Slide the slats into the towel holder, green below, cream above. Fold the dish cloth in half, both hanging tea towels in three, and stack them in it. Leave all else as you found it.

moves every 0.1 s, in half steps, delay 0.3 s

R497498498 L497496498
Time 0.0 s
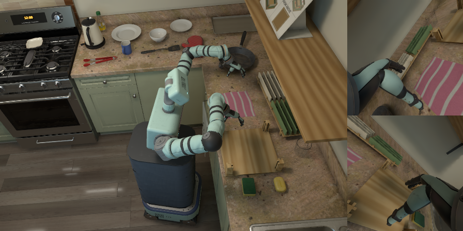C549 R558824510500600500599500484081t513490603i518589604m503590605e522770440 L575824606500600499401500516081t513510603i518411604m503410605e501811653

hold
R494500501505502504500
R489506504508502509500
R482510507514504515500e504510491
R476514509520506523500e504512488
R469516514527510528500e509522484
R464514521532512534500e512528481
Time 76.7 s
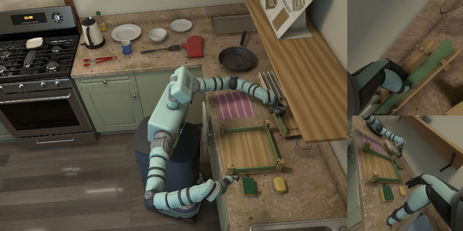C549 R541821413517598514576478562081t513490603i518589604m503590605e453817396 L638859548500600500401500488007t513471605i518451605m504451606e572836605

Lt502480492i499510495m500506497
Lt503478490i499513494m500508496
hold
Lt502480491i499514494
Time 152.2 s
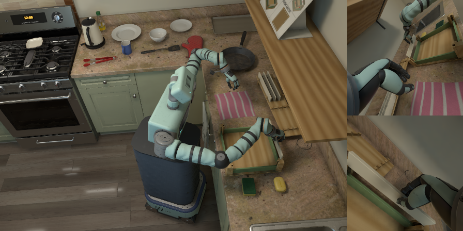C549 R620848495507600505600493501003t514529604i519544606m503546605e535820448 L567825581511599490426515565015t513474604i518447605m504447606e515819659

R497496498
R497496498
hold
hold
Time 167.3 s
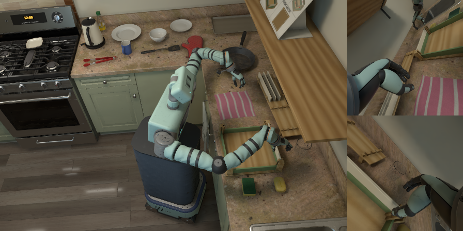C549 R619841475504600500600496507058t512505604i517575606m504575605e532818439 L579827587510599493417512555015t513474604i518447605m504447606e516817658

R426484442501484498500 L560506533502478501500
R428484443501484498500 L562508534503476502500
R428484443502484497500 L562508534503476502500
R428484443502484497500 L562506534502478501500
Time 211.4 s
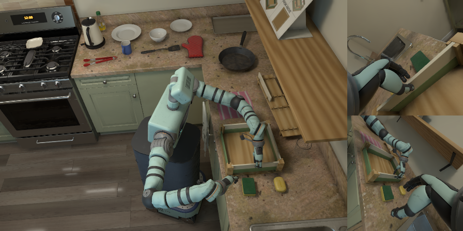C549 R541822412517597514576478561060t512503604i517576606m504576605e451814397 L586855461499600496488504599015t512475605i518447605m503447605e572831555

L517470568502482501500
L522488587500476500500e517508573
L523496595500474500500
L523498595502474501500
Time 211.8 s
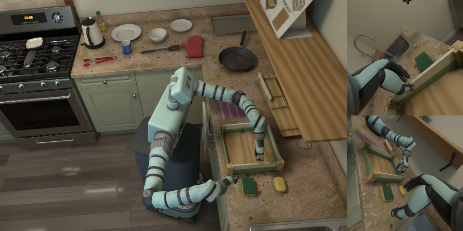C549 R541822412517597514576478561060t512503604i517576606m504576605e451814397 L588845468499600496482503598015t512475605i518447605m503447605e574826559

L525498594502474501500
L525498594502474501500
L523498595502474501500
L523498595502474501500
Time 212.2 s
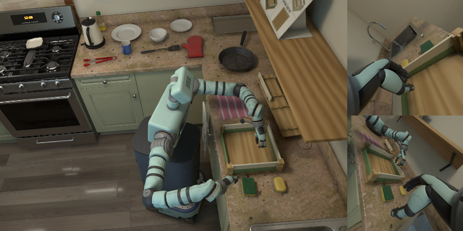C549 R541822413517597514576478561060t512503604i517576606m504576605e451814397 L594844488500600496463504593015t512475605i518447605m503447605e577827578

L523500595502472501500
L525498594502472501500
L525498594502474501500
L525498594502474501500e474494568
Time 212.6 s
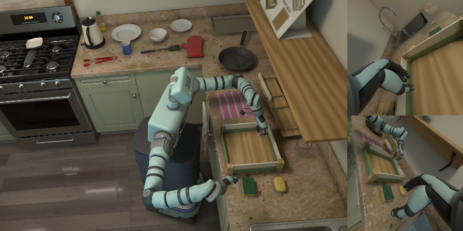C549 R541822412517597514576478561060t512503604i517576606m504576605e451814397 L599844508501600496445504583015t512475605i518447605m503447605e576826596

L525498594502474501500e471494561
L525498594502474501500
L523498595502474501500
L522498594502474501500
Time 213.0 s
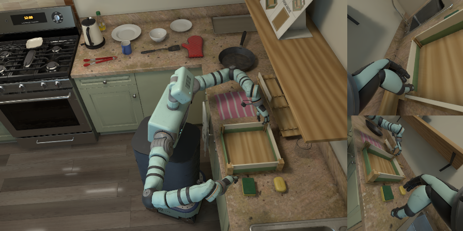C549 R541822413517597514576478561060t512503604i517576606m504576605e451814397 L605844529501600497429503570015t512475605i518447605m503447605e571823613

L523496592502472501500
L524498591502472501500
L524498591503474500500
L523496592503474500500
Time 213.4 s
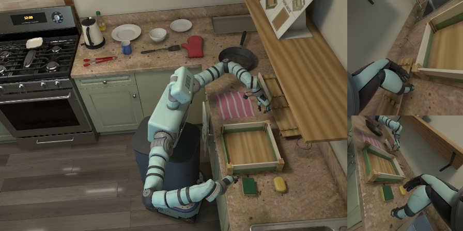C549 R541822413517597514576478561060t512503604i517576606m504576605e451814397 L610844549501600498416502554015t512475605i518447605m503447605e562820628

L523496592502474501500
L523498592502474501500
L523498592500474500500
L523498592500472500500
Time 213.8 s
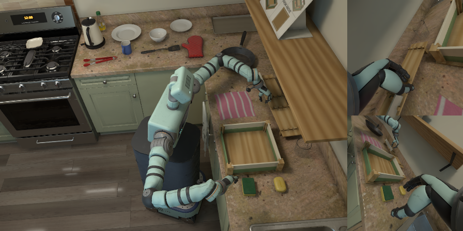C549 R541822413517597514576478561060t512503604i517576606m504576605e451814397 L616844570501600499407501536015t512475605i518447605m503447605e553815638

L523496592502472501500
L524496591503474500500
L523498590503474500500
L523498590500474500500
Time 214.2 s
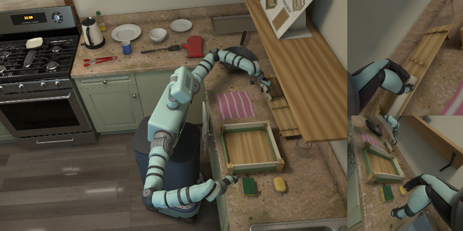C549 R541822413517597514576478561060t512503604i517576606m504576605e452814397 L621844588500600498402501518015t512475605i518447605m503447605e544809644

L519504582500476500500
L515512566502480501500
L509524542503488500500
L502534517501496498500
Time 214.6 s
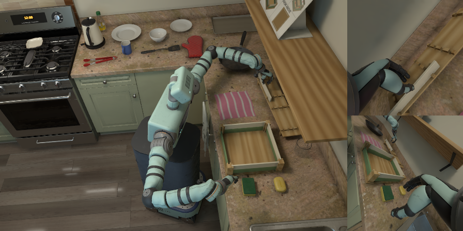C549 R541822413517597514576478561060t512503604i517576606m504576605e452814397 L627844608500600499400500498015t512475605i518447605m503447605e540806646

L499532504
L499522502
L497512500
hold
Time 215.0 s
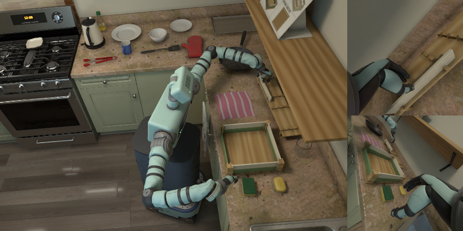C549 R541822413517598514576478561060t512503604i517576606m504576605e452814397 L630851618500600499401500488015t512475605i518447605m503447605e539806647

hold
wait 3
L498496499
hold
hold
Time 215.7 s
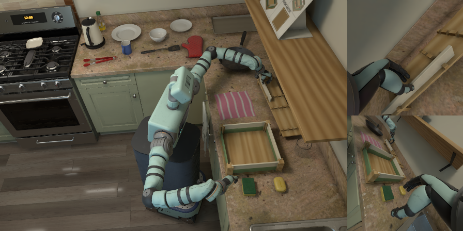C549 R541822413517598514576478561060t512503604i517576606m504576605e452814397 L630854618500600499401500489015t512475605i518447605m503447605e539807647

hold
L497500500
L497504500
L497508500
L497510500
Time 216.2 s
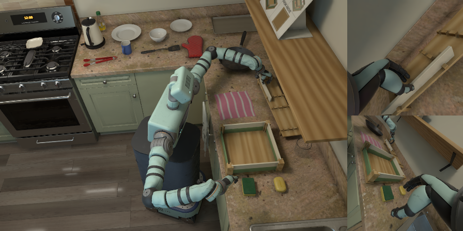C549 R541822413517598514576478561060t512503604i517576606m504576605e452814397 L630853618500600499401500489015t512475605i518447605m503447605e539807647

L497508500500498500500
L497508500
L497508500
L497508500
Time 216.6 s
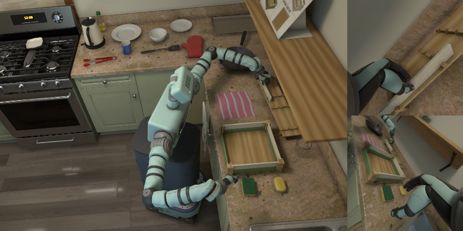C549 R541822413517598514576478561060t512503604i517576606m504576605e452814397 L630856618500600499401500488015t512475605i518447605m503447605e539808647

L496508502
L498506503
L499502502
hold
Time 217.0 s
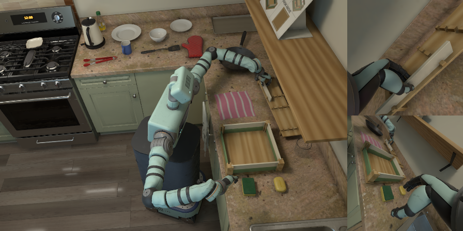C549 R541822413517598514576478561060t512503604i517576606m504576605e452814397 L630858618500600499401500488015t512475605i518447605m503447605e539808647

hold
L497496500t500496499m500501500
Lt500493499i500504500m500505500
hold
Li500505500m500505500
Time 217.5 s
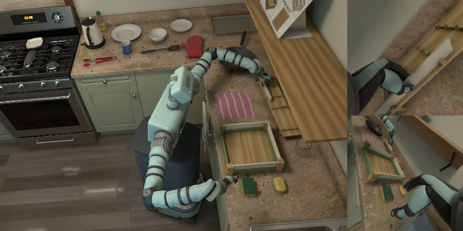C549 R541822413517598514576478561060t512503604i517576606m504576605e452814397 L630859618500600499401500488015t512475605i518447605m503447605e539809647

Lt500500501i500505500m500501500
Lt500501500i500505500
Lt500498499i500501499m500502499
Lt501492497i500503498m500504498
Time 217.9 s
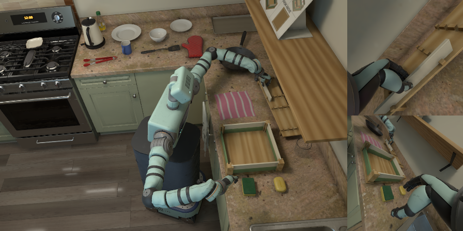C549 R541822413517598514576478561060t512503604i517576606m504576605e452814397 L629859618500600499401500488006t512470604i518451605m503451606e539809647

Lt501487495i499505497m500505498
Lt502486495i499507497
Lm501505498
hold
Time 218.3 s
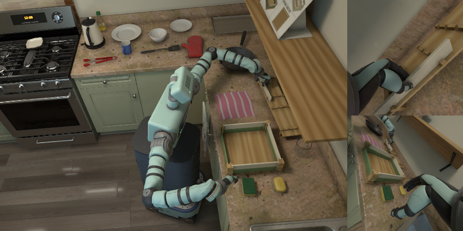C549 R541822413517598514576478561060t512503604i517576606m504576605e452814397 L630859618500600499401500488005t513470604i518453605m503452605e539809647

Lt501488496
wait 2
L497490500
L497484500
L497478500
L497472500
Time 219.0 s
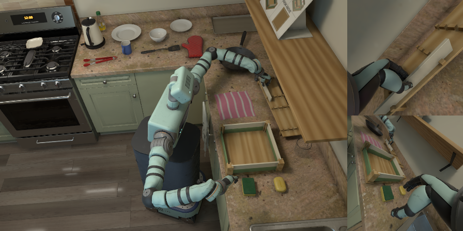C549 R541822413517598514576478561060t512503604i517576606m504576605e452814397 L630859618500600499401500488004t513469604i517453605m504452605e539809647

L497464500
L497458500
L494452501
L490446497
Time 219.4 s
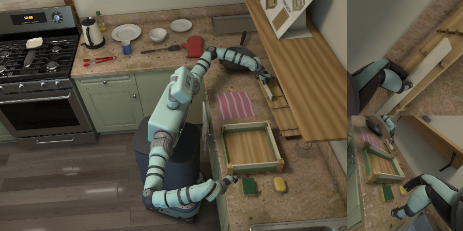C549 R541822413517598514576478561060t512503604i517576606m504576605e452814397 L629854618500600499401500488003t513468604i517453605m504452605e539807647

L483442490
L476446479
L469462462
L461480446501500498500
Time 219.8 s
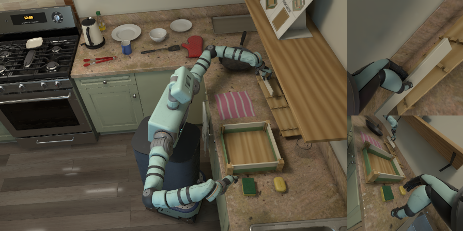C549 R541822413517598514576478561060t512503604i517576606m504576605e452814397 L628844617500600499401500488003t513468604i517453605m504452605e538804647

L459492439501502498500
L457496438
L457498438
L457498438
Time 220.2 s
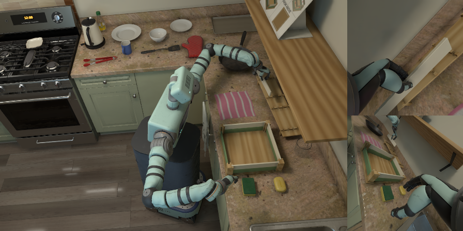C549 R541822413517598514576478561060t512503604i517576606m504576605e452814397 L621837607501600500401501488003t513468604i517453605m504452605e536801647

L457498438500502500500
L457496438
L459496439
L459498439
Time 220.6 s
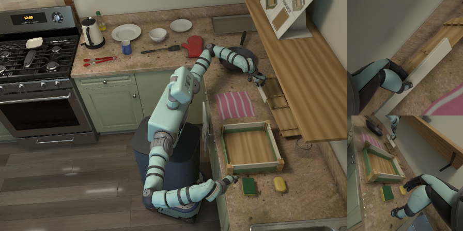C549 R541822413517598514576478561060t512503604i517576606m504576605e452814397 L612838593501600501401501489003t513468604i517453605m504453605e538802646

L457498438498502499500
L457498438
L457496438
L459496439
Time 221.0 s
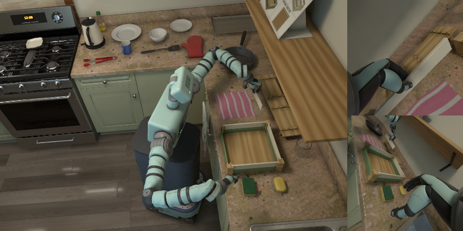C549 R541822413517598514576478561060t512503604i517576606m504576605e452814397 L604837581501600501401501489003t513468604i517453605m504453605e544805643

L459498439500502500500
L457498438
L457498438
L457496438
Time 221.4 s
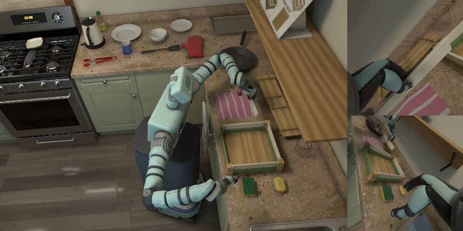C549 R541822413517598514576478561060t512503604i517576606m504576605e452814397 L595837567502600500401502490003t513468604i517453605m504453605e553808636

L459496439500502500500
L457496438
L457498438
L457498438i500507498m500506497e520454430
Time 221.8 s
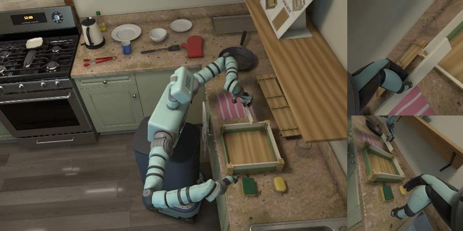C549 R541822413517598514576478561060t512503604i517576606m504576605e452814397 L584837551503600501400503491003t513468604i517453605m504453605e563805624

L459496439498502499500e510444430
L459496439e503440427
L456494439e496440422
L456496439e495452421
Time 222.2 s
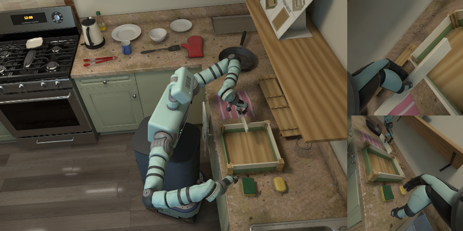C549 R541822413517598514576478561060t512503604i517576606m504576605e452814397 L575838536503600501400503491003t513468604i518452605m504453605e569796608

L457496440499502502500e486456419
L459498439e479454422
L459496439498502499500e471452423
L457496440e462452424
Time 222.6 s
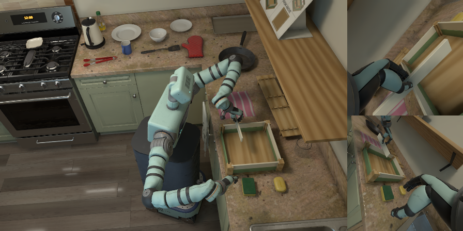C549 R541822412517598514576478561060t512503604i517576606m504576605e451814397 L566837522503600501400504492003t513468604i518453605m504453605e568783590

L459496444e457456430
L461496448e455462436
L465496454e458470443
L468500459497502500500e460478450
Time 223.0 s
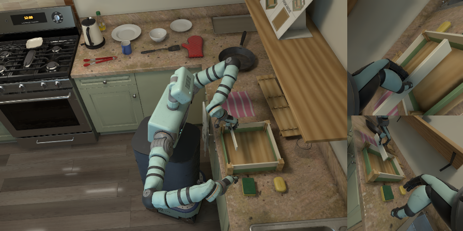C549 R541822412517598514576478561060t512503604i517576606m504576605e452814397 L557838508504600501400504493003t513469604i518453605m504453605e561771572

L477508468e468488459
L484516478500502500500e482500464
L490520490e496510475
L496520499
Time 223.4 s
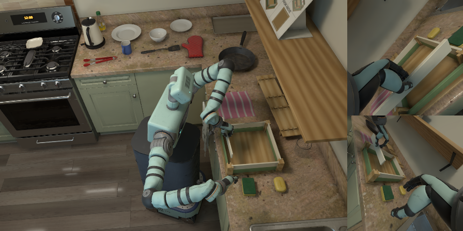C549 R541822412517598514576478561060t512503604i517576606m504576605e452814397 L550838497504600501400504493003t513468604i518453605m504453605e551764559

L498518503
L498512503e497502490
L498506503e495498494
hold
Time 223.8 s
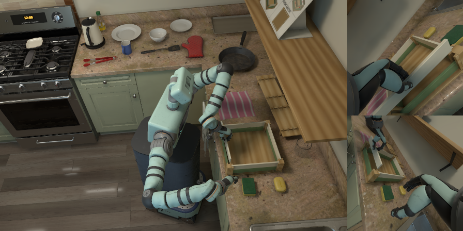C549 R541822412517597514576478561060t512503604i517576606m504576605e452814397 L548843495504600501400504494003t513468604i518453605m504453605e549765554

hold
L500496503
hold
hold
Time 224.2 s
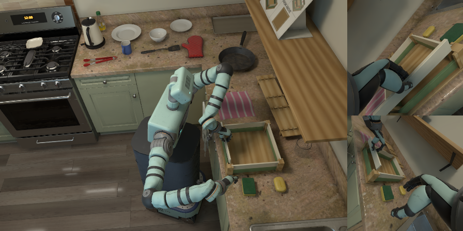C549 R541822412517597514576478561060t512503604i517576606m504576605e452814397 L548845495504600501400504494003t513468604i518453605m504453605e548764552

hold
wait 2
L498498506
hold
hold
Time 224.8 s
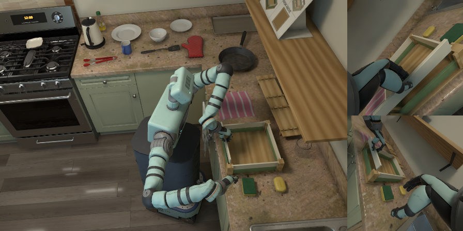C549 R541822412517597514576478561060t512503604i517576606m504576605e452814397 L548845495504600501400504494003t513468604i518453605m504453605e548764553

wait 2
L499496502498500499500
hold
L498498503
L498500503498502499500
L500500503
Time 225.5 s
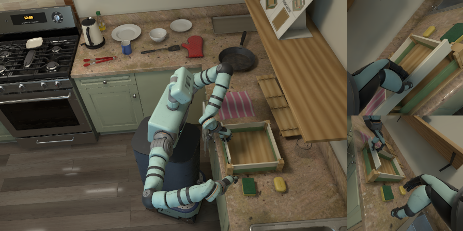C549 R541822412517597514576478561060t512503604i517576606m504576605e452814397 L548845495504600501400504494003t513468604i518453605m504453605e548764553

L500500503498502499500
L499502502496502499500
hold
L498498503498502499500
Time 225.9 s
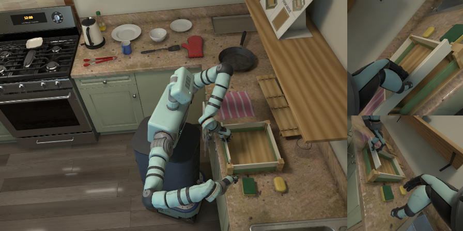C549 R541822412517597514576478561060t512503604i517576606m504576605e452814397 L548845495505600500400505495003t513468604i518453605m504453605e548764553

L498498503
hold
hold
hold
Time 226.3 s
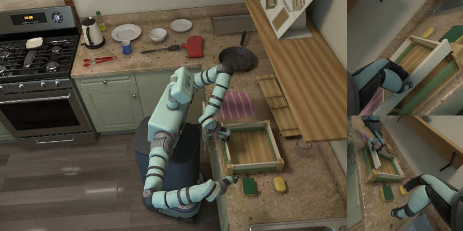C549 R541822412517597514576478561060t512503604i517576606m504576605e452814397 L548846495506600498400506496003t513468604i518453605m504453605e549765553

hold
L499498504
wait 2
L499502502
L499504502
L498506503
L498508503
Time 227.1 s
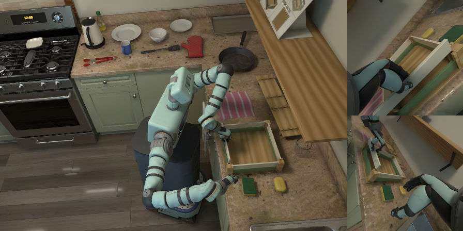C549 R541822412517597514576478561060t512503604i517576606m504576605e452814397 L548846495506600498400506497003t513468604i518453605m504453605e549765553

L498506503
hold
hold
hold
